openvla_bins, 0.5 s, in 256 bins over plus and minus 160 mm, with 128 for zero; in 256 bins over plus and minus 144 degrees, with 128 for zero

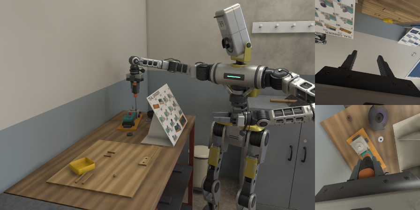R -153 -95 1727, 1 96 27, 91 10 -40, 29. L 269 54 1163, -99 -4 16, -16 27 -95, 60. Base. Camera 584, -1 -96 -27

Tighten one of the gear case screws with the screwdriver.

128 127 128 127 77 114 44 128 128 128 128 128 128 139 128 128 128
